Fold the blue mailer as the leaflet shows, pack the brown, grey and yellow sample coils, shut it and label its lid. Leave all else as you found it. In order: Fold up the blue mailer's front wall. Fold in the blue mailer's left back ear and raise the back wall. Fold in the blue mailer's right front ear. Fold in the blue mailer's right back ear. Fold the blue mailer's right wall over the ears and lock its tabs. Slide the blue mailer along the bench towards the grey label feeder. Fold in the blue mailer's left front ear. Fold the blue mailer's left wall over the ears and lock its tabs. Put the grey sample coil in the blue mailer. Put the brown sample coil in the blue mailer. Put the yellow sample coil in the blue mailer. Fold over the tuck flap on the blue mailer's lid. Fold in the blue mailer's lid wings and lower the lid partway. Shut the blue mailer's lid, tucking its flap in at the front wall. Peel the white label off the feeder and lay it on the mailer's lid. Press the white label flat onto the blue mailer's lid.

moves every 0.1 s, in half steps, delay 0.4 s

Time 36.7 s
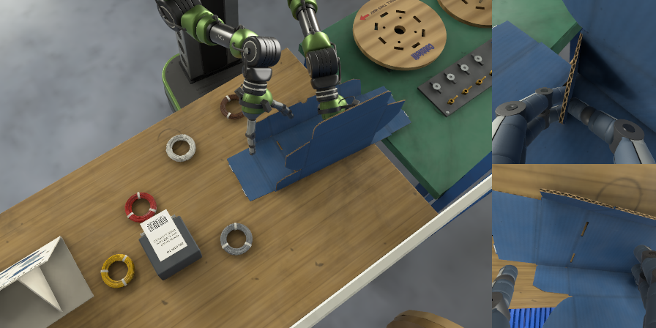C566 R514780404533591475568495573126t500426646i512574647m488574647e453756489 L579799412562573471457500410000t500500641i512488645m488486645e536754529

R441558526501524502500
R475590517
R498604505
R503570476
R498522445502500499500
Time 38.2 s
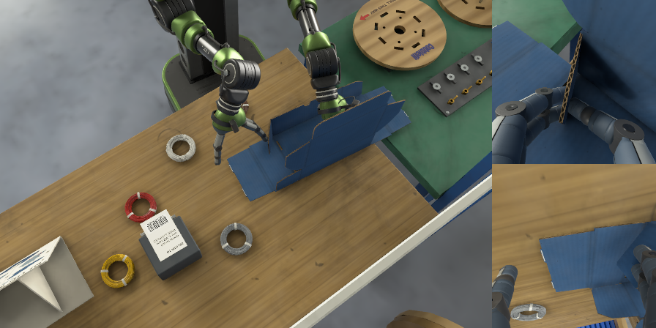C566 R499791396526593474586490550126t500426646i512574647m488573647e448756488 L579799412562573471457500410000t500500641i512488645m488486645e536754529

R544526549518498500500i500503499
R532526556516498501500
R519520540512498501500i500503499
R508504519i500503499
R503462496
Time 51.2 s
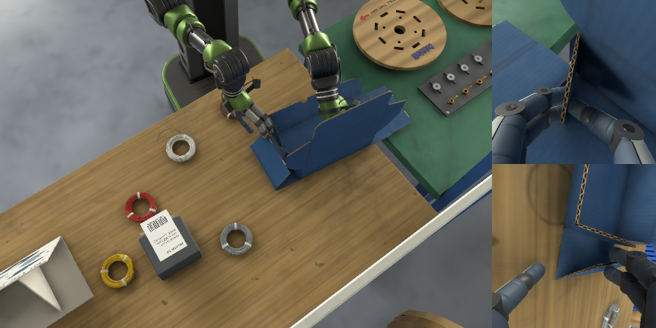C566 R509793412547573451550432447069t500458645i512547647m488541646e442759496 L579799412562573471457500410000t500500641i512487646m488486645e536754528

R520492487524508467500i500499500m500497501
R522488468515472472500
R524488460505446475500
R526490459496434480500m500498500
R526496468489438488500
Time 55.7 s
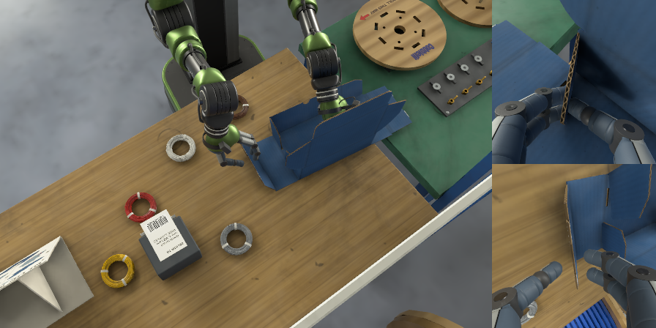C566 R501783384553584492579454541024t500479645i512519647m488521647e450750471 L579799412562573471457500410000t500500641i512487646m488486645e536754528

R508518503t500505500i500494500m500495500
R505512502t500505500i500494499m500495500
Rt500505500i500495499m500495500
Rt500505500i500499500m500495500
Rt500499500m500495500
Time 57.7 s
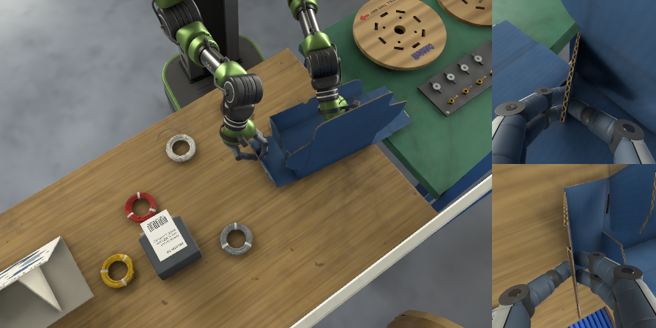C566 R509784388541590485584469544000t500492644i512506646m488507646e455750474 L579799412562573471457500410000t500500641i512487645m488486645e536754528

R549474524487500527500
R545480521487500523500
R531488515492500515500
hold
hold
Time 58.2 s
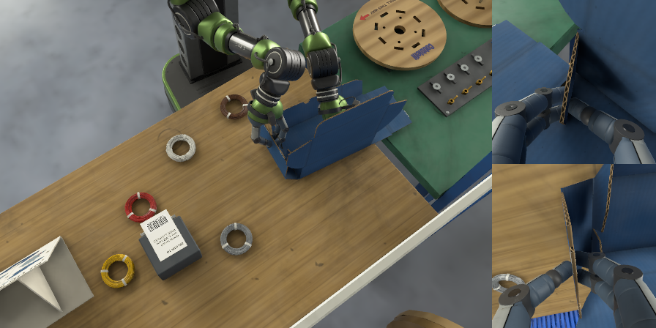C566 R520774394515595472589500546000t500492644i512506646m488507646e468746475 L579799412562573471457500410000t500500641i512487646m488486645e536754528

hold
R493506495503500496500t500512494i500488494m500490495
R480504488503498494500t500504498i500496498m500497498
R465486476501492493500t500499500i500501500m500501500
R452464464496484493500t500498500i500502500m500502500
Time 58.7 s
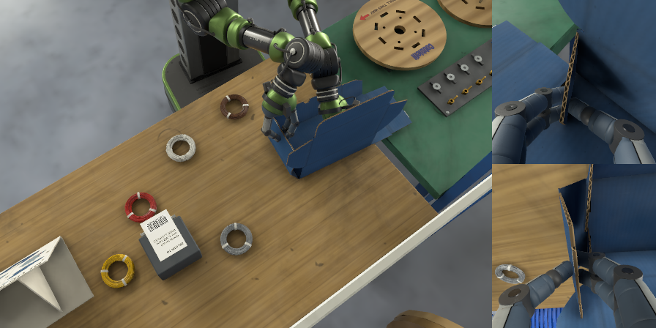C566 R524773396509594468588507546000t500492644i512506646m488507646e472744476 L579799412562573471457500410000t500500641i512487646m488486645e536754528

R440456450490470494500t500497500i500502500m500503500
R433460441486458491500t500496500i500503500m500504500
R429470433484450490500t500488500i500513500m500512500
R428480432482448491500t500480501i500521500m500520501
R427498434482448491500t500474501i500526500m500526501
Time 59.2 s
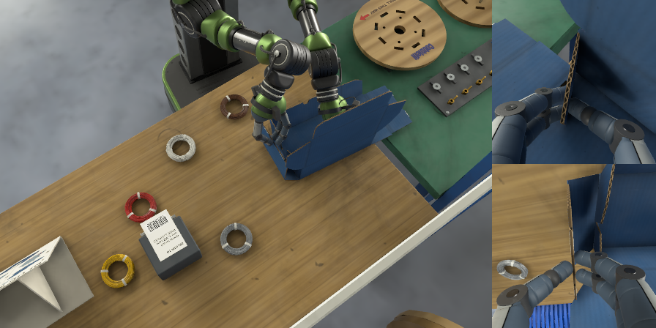C566 R517769391515594469585503552001t500490645i512508647m488509646e468746475 L579800412562573471457500410000t500500641i512487645m488486645e536754528

R428512436482448491500t500472501i500528500m500528500
R427522434484448490500t500472500i500528500m500528500
R432526439484452490500t500472499i500529499m500528499
R453520457487468493500t500473499i500527499m500528499
Rt500482500i500516500m500516500
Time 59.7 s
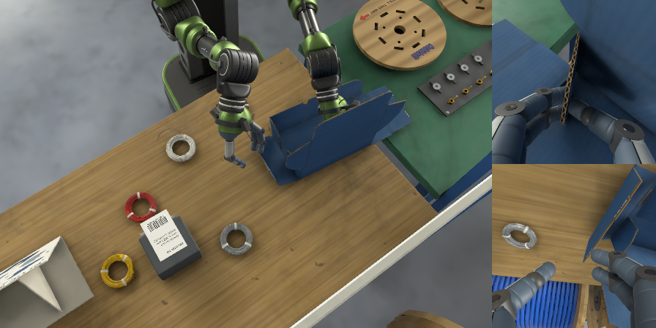C566 R500765375536588468556507583057t500462646i512536647m488536647e451752476 L579800412562573471457500410000t500500641i512487645m488486645e536754528

R497502495t500490499i500512499m500512499
Rt500497500
hold
R502508499t500505500i500495500m500495500
R502538499t500512500i500487500m500487500
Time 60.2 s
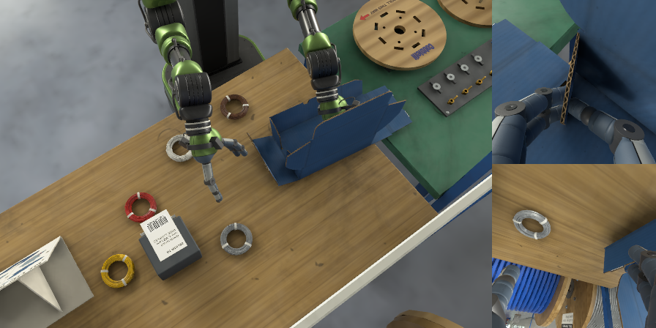C566 R490768367547583471536512592126t500426646i512571647m488571647e444753476 L579799412562573471457500410000t500500641i512487645m488486645e536754528

R505574502t500511500i500487500m500488500
R514600509t500511500i500488500m500489500
R525608518t500511500i500488500m500488500
R540600524t500511500i500488500m500488500
R552586529502500499500t500511500i500488500m500488500
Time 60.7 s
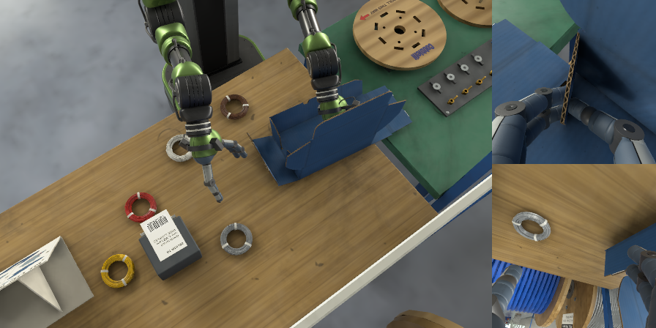C566 R490772367547583471537512592114t500434646i512564647m488565647e444753476 L579799412562573471457500410000t500500641i512487645m488486645e536754528

R567562528510494497500t500511500i500489500m500488500
R575540526521490493500t500510500i500495500m500495500
R554512526530506489500t500504500i500496500m500495500
R517494536537530489500t500500499i500499500m500499500
R483492566542560489500t500505499i500494500m500494500
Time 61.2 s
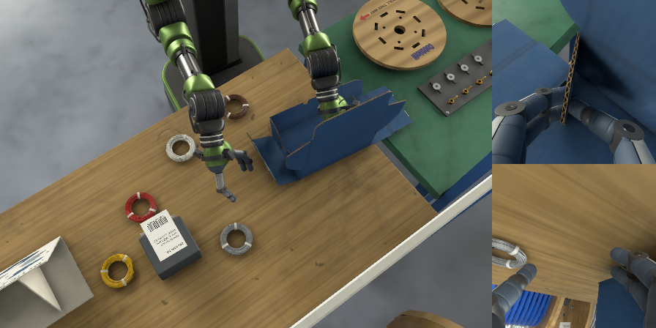C566 R499794372548583473536510593077t500452646i512545647m488546647e445755482 L579799412562573471457500410000t500500641i512487645m488486645e536754528

R466494590546582489500t500512498i500490499m500491499
R482488586547596487500t500516498i500487499m500488499
R506476567548604484500t500497500i500503500m500504500
R518482565546608476500m500509501
R518494572543608466500i500510501m500509501
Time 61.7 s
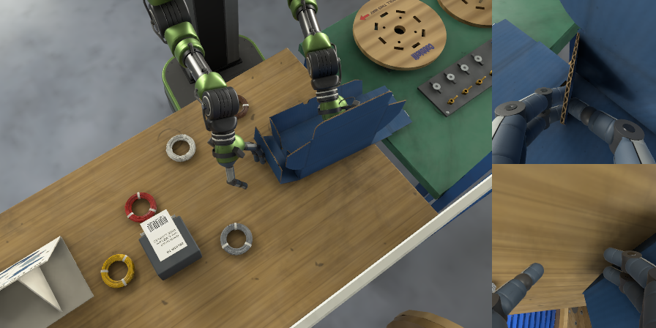C566 R503795384550585483560480577060t500461645i512538646m488537647e446755483 L579800412562573471457500410000t500500641i512487645m488486645e536754528

R512508570539590462500t500496501i500508501m500503500
R513514559534570462500i500508501
R513512547531558464500i500507500
R516512544526558464500
R521504545515574469500
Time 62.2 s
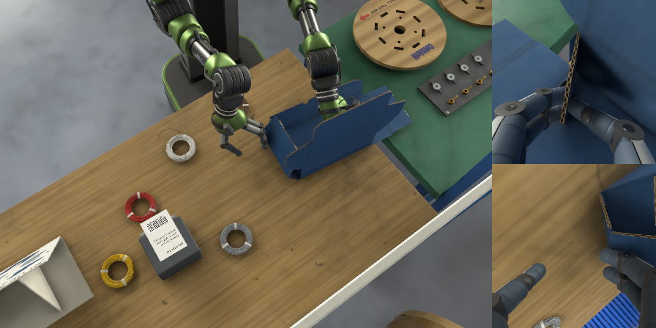C566 R504792399549582472587451508063t500459645i512537646m488541647e447756486 L579799412562573471457500410000t500500641i512487645m488486645e536754528

R529496546508592477500
R536492542517600476500
R538494534529596465500
R537494528536586456500
R534494521535570455500
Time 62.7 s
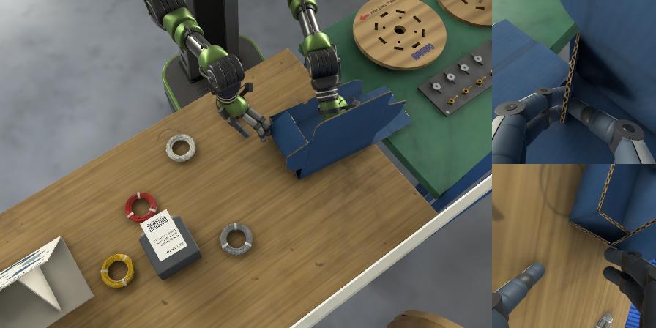C566 R507794409552574458560433456066t500458646i512542647m488541647e443758494 L579799412562573471457500410000t500500641i512487645m488486645e536754528

R525492505528540463500i500501500
R519492485520506469500i500499500
R521490466513470473500i500497500
R523490458505446475500i500497500
R525490462496434480500i500497500
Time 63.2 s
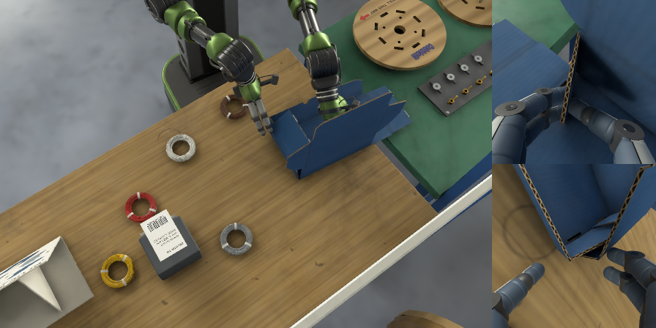C566 R515792416539573444494442419068t500458646i512545647m488541647e441759499 L579799412562573471457500410000t500500641i512487645m488486645e536754528

R525496471489436488500i500497500
R525502483481458503500i500499500m500499500
R520506492475484522500t500505500i500497500m500496500
R517512502468514542500t500507499i500496500
R515514508464534553500m500495500
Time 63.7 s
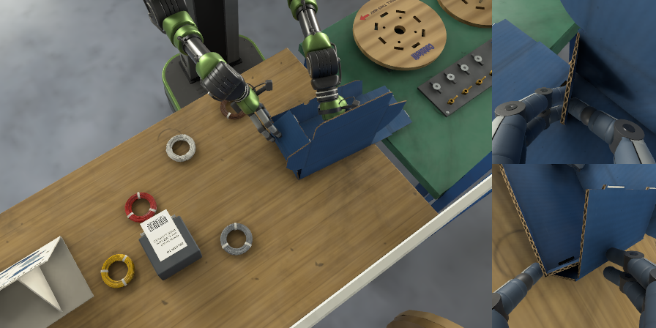C566 R520789410565566464511445417068t500457646i512544646m488541647e443758491 L579799412562573471457500410000t500500641i512487645m488486645e536754528

R512512510465538550500
R505510506471528544500t500501500
R494510501477502542500i500497500m500496499
R485508497481478542500t500498500i500497500m500498499
R485506492485472540500t500498501i500498501m500499500
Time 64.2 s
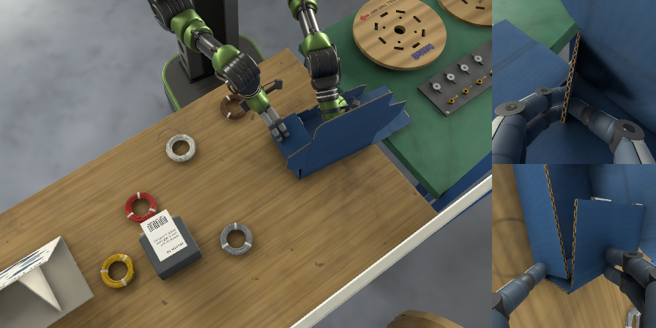C566 R523790410545572447526433431063t500462645i512543646m488541647e449757491 L579799412562573471457500410000t500500641i512487645m488486645e536754528

R492504489486478537500i500497500
R502500483488492529500
R512498476492502520500t500498500i500493500m500502500
R522496473496510514500i500493500m500502500
R518498479i500493501
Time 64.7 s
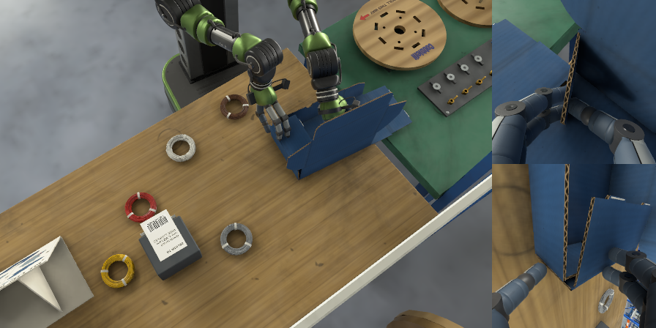C566 R521790409530573439549433444066t500460645i512546647m488539646e452757491 L579799412562573471457500410000t500500641i512487645m488486645e536754528

Ri500493501
R504504495499502503500
Rt500501500i500494500
Rt500502500
R501502497500500500500 L502502499500500500500
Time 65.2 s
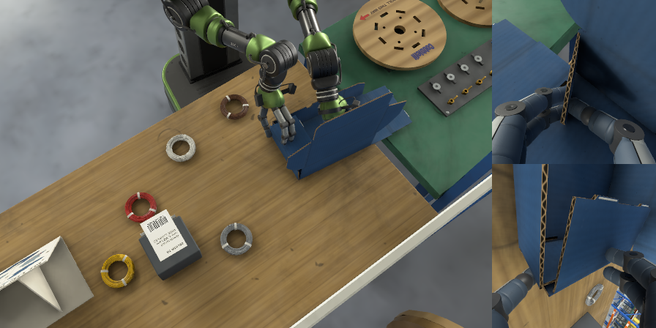C566 R523789405521573435555436447067t500457645i512542646m488541647e458754487 L579799412562573471457500410000t500500641i512487645m488486645e536754528

hold
Rt500503500
L502504499
Rt500503500
R501502502t500499500i500498501m500503500 L499508503
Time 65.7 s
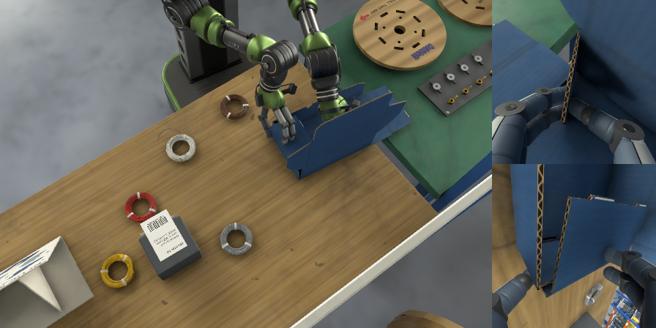C566 R523789404522573435555436447067t500457645i512541646m488541647e458754488 L579799412562573471457501410000t500501641i512487646m488486646e536755528

R504502498500504504500 L501524506499500503500
R510502497498502510500t500498500i500499501m500503500 L501534511500498504500
R517504498496488518500 L502536512
R522504500494476523500t500499500 L501536511
R518504500497478520500i500499500 L499536512503500505500
L498536510
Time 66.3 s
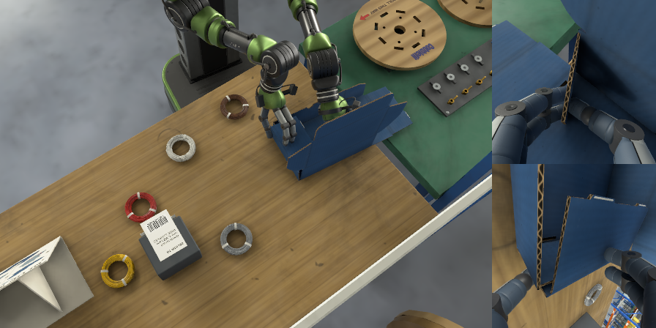C566 R524789404521573435556436447069t500456646i512541647m488543647e458754487 L579799411562572470457500410000t500501642i512488645m488486645e536754529

Ri500498499m500499500
Rt500507500i500495500m500495500
Ri500495500
R507506501502492504500i500494500
R513512502508470507500
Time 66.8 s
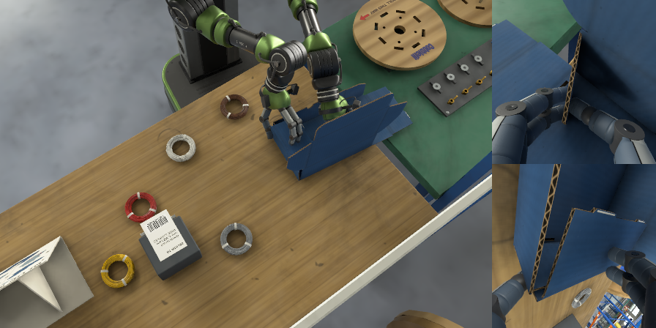C566 R526789404520573435568442455075t500453645i512546647m488544647e462752486 L579799412562573470457499410000t500501642i512488645m488487645e536754529

R516518505518448513500i500494500
R517524507523434517500
R517528507526430523500
R517522507524432533500i500494500m500497500
R515512503520434539500i500499500m500495500
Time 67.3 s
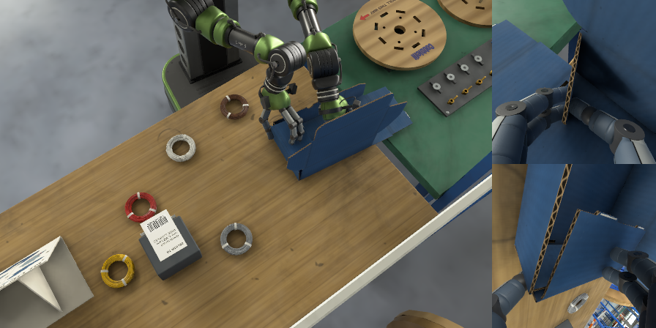C566 R527789404527576442576445464073t500455645i512550646m488539647e461752485 L579799412562572470457499410000t500501642i512488645m488487645e536754528

R511508503515432542500
R507508501512432539500
R504510498510440531500m500496500
R501510493508448523500
R500506491507450517500t500505500i500493500m500495500
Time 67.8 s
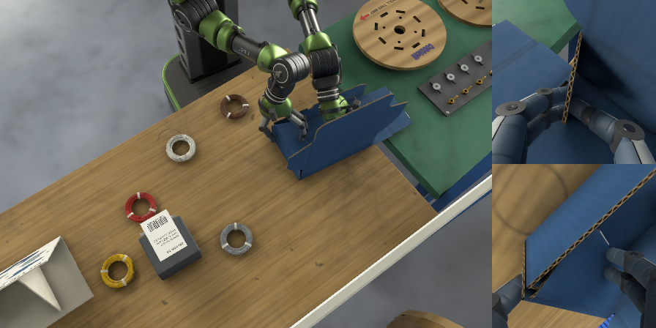C566 R530793406531591472595469503068t500457645i512544646m488541646e467748479 L579799412562573470457499410000t500501642i512488645m488487645e536754529

R500504487505454513500m500495500
R499510485504468507500i500493500
R498514483t500504500i500492500m500494500
R498516483499496503500
R498516483499500503500t500504499i500492499m500494499
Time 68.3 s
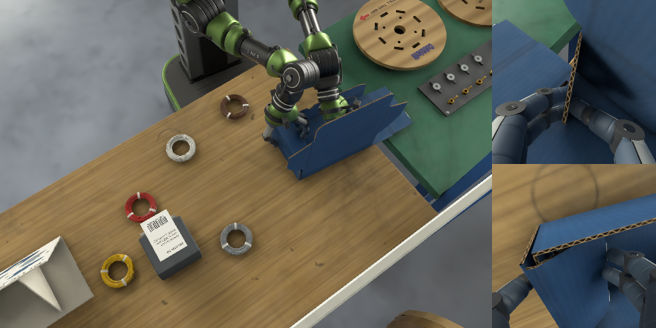C566 R531794405523597490589483542062t500462645i512542647m488538646e470745476 L579799412562573470457499410000t500501642i512488645m488487645e536754529

R495514487499500503500t500504499i500492499m500494499
R495510491t500504499i500493499m500494499
Ri500493500m500494500
Rt500503500i500493500m500494500
R500500500500500500500 L500500500500500500500
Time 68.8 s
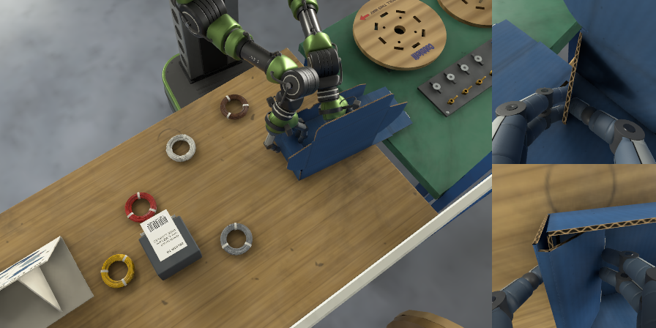C566 R530797402522597493587484547052t500467645i512537646m488534646e471744473 L579799412562573470457499410000t500501642i512488645m488487645e536754529

Rt500502500i500494500m500495500
Rt500502500i500494500m500494500
Rt500503500i500494500
Rt500504499i500495499m500495499 L499502503
Rt500506499i500494499m500495499 Lt500484491i500515493m500519492
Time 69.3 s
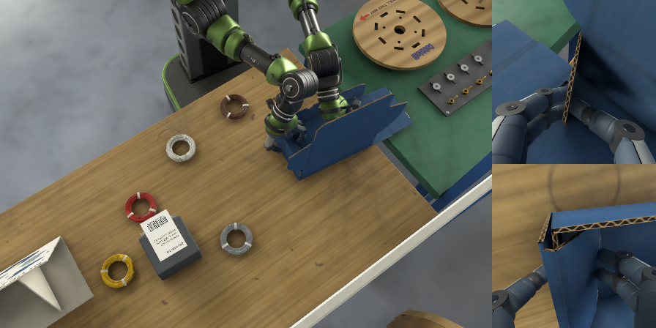C566 R530797402522597494586484548043t500471644i512532647m488530646e471744473 L579799411562573470457500410000t500501642i512488645m488486646e536755529

R498500501t500507499i500494499m500495499 L501514506t500479487i500519491m500524489
R497502499498500501500t500508499i500494499m500495499 L500530513502498504500t500479486i500520490
R494504497t500509498i500494499m500494499 L499536516
R494504497t500509498i500493499m500493499
R491506496t500509497i500492498m500492498
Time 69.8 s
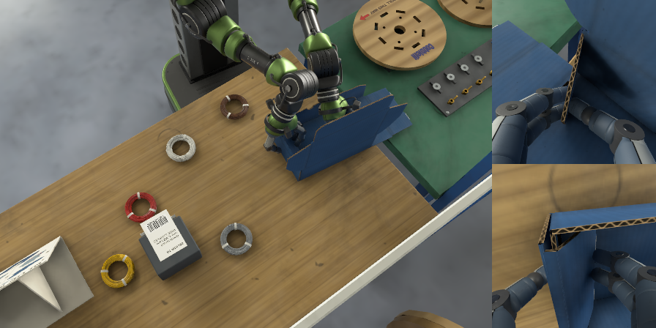C566 R530797402522597493587484548037t500473644i512528646m488526646e471744474 L579799411562573470457499410000t500501642i512488645m488486646e536755529

R491506496t500509498i500491498m500491498
R491504496501500502500t500509498i500491498m500490498
R494502497t500508498i500491498m500490498
R494498497t500508498i500490497m500489497
R495496498t500508498i500490498m500488497
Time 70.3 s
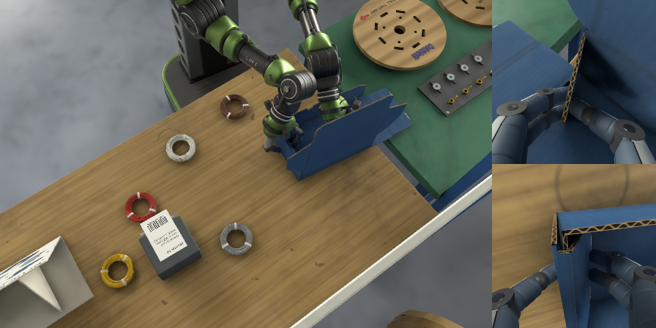C566 R528798401521597493586484548026t500479643i512524646m488522646e470744473 L580799411562572470457499410000t500501641i512489645m488487645e536754529

R496494497t500508497i500490497m500488496
Rt500509497i500490497m500488496
Rt500510497i500489497m500487496
Rm500486495
Rt500511496i500488496m500485495
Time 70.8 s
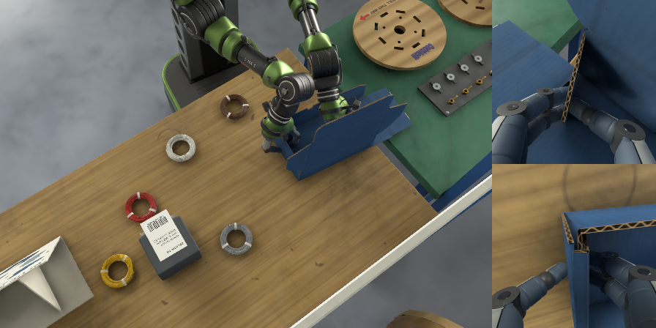C566 R527798400521598493587485548013t500486642i512517645m488516645e470744473 L580799411562572470457499410000t500501641i512489645m488487645e536754529

Rt500513495i500486495m500484494
Rt500514494m500483493
Rt500515494i500485495m500482493
R497496499503500496500t500515493i500484494m500482492
R497496499504500491500t500516493m500481492
R496496497506500486500
R496494497506500486500t500518492i500482493m500479491
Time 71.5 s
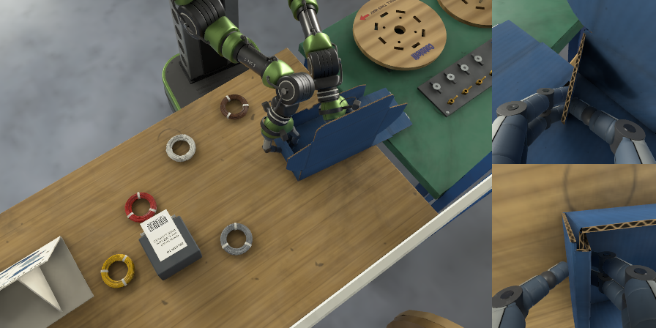C566 R527798400521598493587485548011t500488643i512516646m488515646e470744473 L580799411562572470457499410000t500501641i512489645m488487645e536754529

R499494498506500486500t500518491i500483493m500479491
R500494500507500487500t500518491i500484493m500480491
Rt500515493i500487494m500483492
Rt500517491i500485493m500481490
Rt500520490i500483492m500478489
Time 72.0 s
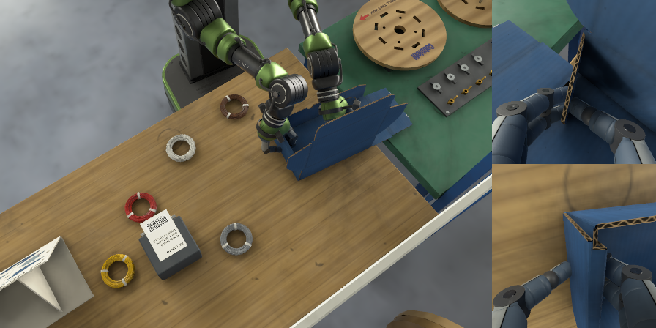C566 R527798400529596498585475547003t500490642i512511645m488511645e467745473 L580799411562572470457499410000t500501641i512489645m488487645e536754529

Rt500521489i500482491m500478488
Ri500481491m500477488
Rt500522488m500476487
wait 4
R501496502
hold
hold
hold
R504498503495500507500 L500526513505504506500
R505500502490502516500t500521489 L505514513508510507500
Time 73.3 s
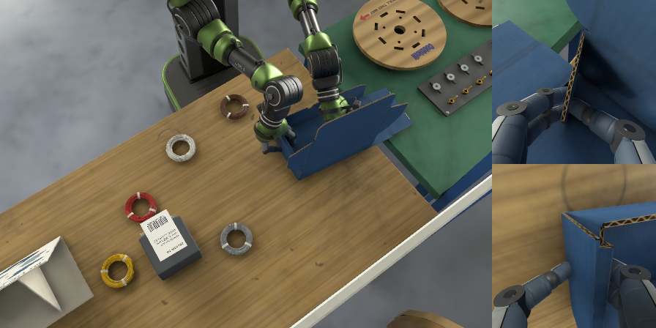C566 R526797400532595499584472547003t500491642i512511645m488511646e466746473 L580799411562572470457499410000t500501641i512489645m488487645e536754529

R506502503486502525500 L507504512508514507500
R506506503485500528500 L507494510507516505500
R505508504486500530500 L504492507504512503500
R505510504485500528500
R500510504486500525500t500518492i500486494m500481491
R500512504489500522500i500487494m500483491
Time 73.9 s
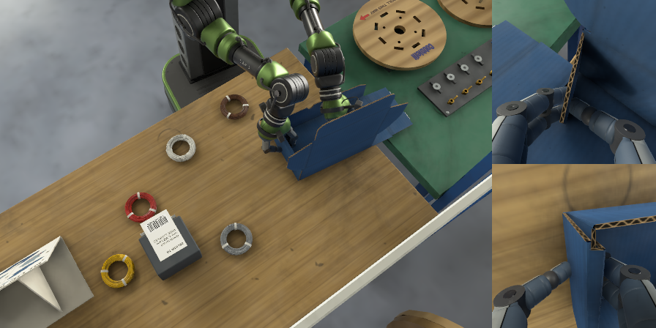C566 R527798400524597495586481547003t500490643i512510645m488510646e468745473 L580799412559575469452501412000t500501641i512489645m488487646e537755529

R497514504494500514500t500521489i500486493m500481490
Rt500524486i500484492m500479489
Rt500525486i500484493m500480490
hold
hold
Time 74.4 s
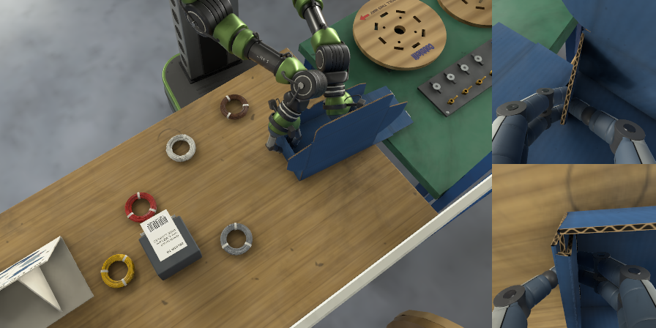C566 R528799400503599484587505548003t500488644i512509644m488508644e476741474 L581798413556576468448502415000t500501641i512489645m488487646e538755530

R497518504497500508500
R497524504492500515500
R497530504491500518500
R497534504493500517500t500525485i500482492m500481491
R495534503498500513500 Li500519491m500525488
R495532503499500507500
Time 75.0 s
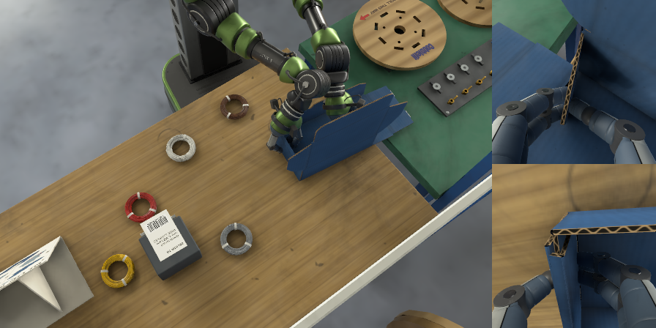C566 R528799400499598482587510548003t500489644i512509644m488508644e477740474 L581798413556576468448502415000t500501641i512489645m488487646e538755530

hold
hold
hold
R488514499517500473500
R485498497531500447500
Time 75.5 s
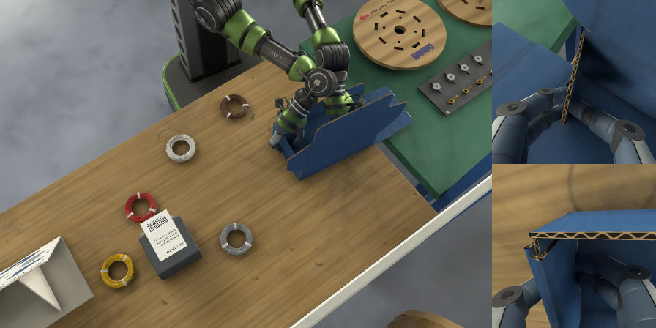C566 R528799400491597476586520547003t500487643i512507642m488506642e481738473 L581798413556576467448502415000t500501641i512489645m488487646e538755530

R483490498531500443500
R488488499521498458500
R492488502510500477500
Rt500523487i500480490m500478489
R499494503503500496500
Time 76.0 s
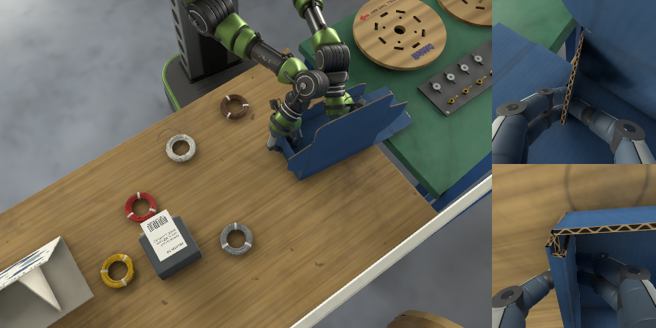C566 R528799400509599487588498548003t500488643i512509644m488508644e475741473 L581799413556576468448502415000t500501641i512489645m488487646e538755530

hold
hold
R498500501500500500500
Rt500522488m500477487
Rt500514494i500487494m500486493
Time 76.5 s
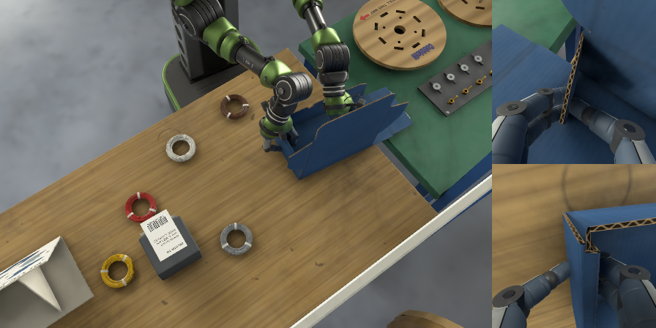C566 R527797400524597495586482547003t500490642i512510645m488510645e469745473 L581798413556576468448502415000t500501641i512489645m488487646e538755530

Rt500502499i500498499m500497499
Rt500499500i500501500m500501500
Rt500498500i500502500m500502500
Rt500498500i500502500m500503500
hold
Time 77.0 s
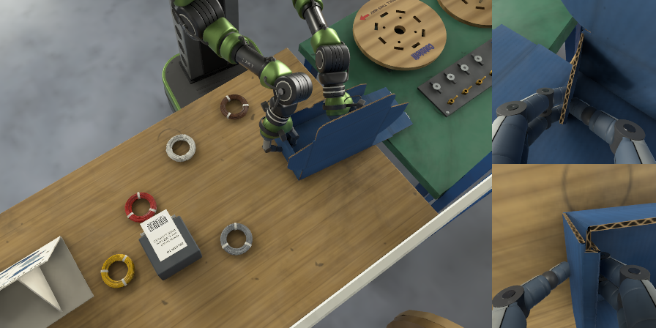C566 R527797400523597495586482547004t500489643i512510645m488510645e469745473 L581798413556576468448502415000t500501641i512489645m488487646e538755530

hold
hold
hold
hold
hold
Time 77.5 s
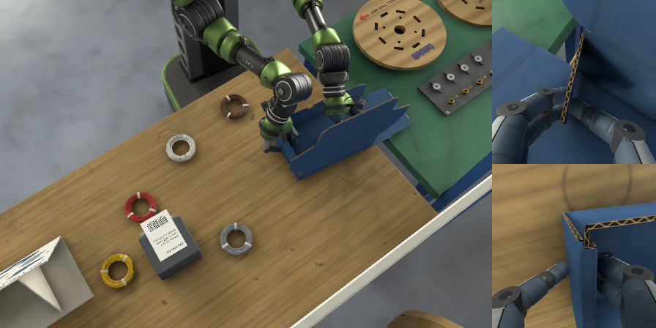C566 R527797400523597495586482547010t500486643i512513645m488513646e469745473 L581798413556576468448502415000t500501641i512489645m488487646e538755530

hold
R497498504 Lt500479487m500525487
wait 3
R497464504491500500500
R497426504480502501500
R498400505473502501500t500499500i500503500m500503500
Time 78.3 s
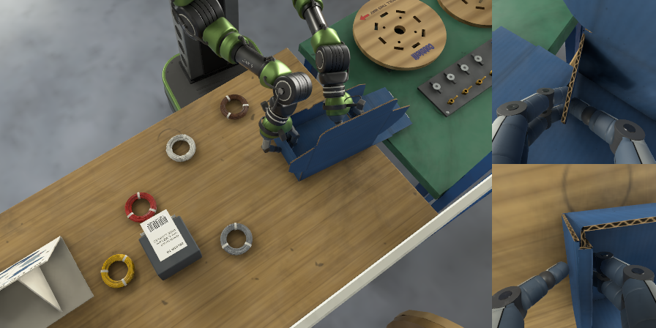C566 R527797400523597495586482547010t500486643i512513645m488514646e468745473 L581798413556576468448503415000t500501642i512489645m488487646e538755530

R497402506473502501500t500499501
R489434501482502500500t500497502i500503501
R484474495t500497502i500503501m500502501
R486504494t500497502
R492516497
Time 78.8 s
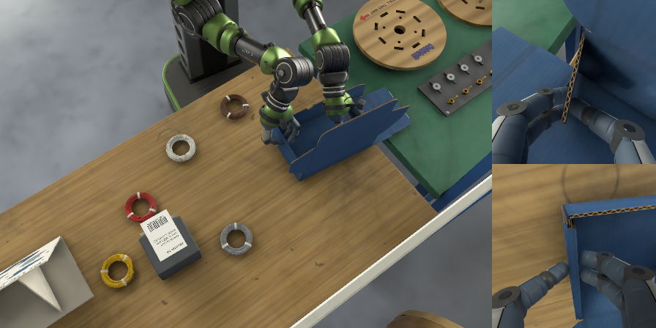C566 R527785400523596483587488548012t500486643i512514645m488515646e468747476 L581798413556576468448503415000t500501642i512489645m488487646e538755530

R496520502t500498500m500501500
R498520501
R498520501t500499500
R498518501
Ri500501500
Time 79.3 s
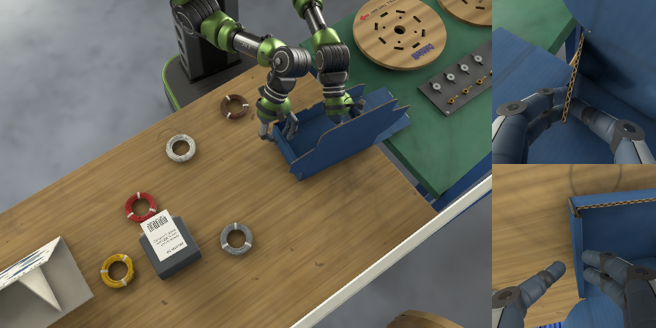C566 R524781399523595478587490548019t500482646i512517646m488518647e466748478 L581798413556576468448503415000t500501642i512489645m488487646e538755530

hold
R498502501i500499500
hold
Ri500498500
Ri500497500
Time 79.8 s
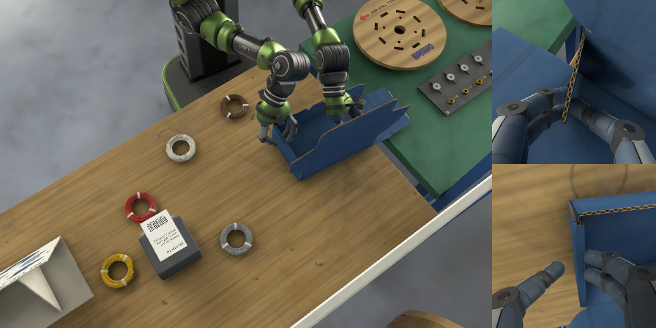C566 R524784399523595478587490548021t500480646i512520646m488518647e466748479 L581798413556576468448502415000t500501642i512489645m488487646e538755530

hold
R499502503498500501500t500504500i500499500m500496500
R505512506496502505500t500505500m500495500
R512524510492504511500t500505500m500495500
R514528509493504513500t500505500m500501500
R513524507493502513500t500505500m500501500 Lt500479487i500518491m500526486
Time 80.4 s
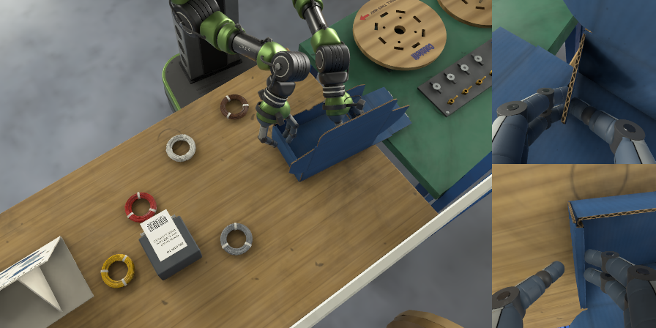C566 R524785399523595478587490548021t500481646i512520647m488518647e466748479 L581799413556576468448503415000t500501642i512489645m488487646e538755530

R507512505t500505500
Rt500503499i500497499m500497499
Rt500512494i500490496m500489496 L498498501
Rt500521488i500482493m500481492
Rt500527482i500478490m500477489
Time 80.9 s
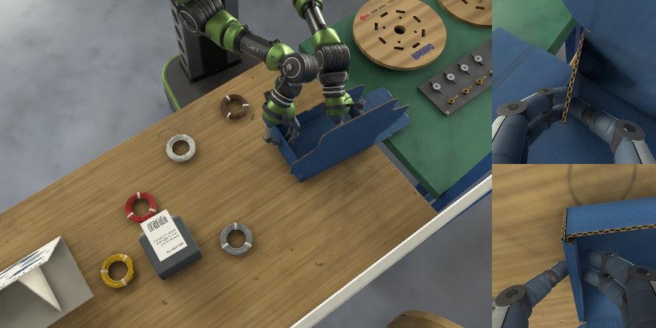C566 R527790401515595473588500547013t500488646i512519647m488516647e468748480 L581799413556576468448503415000t500502642i512489645m488487646e538755530

Rt500525484i500482492
Ri500482492m500477489
hold
B500495502
B500485506
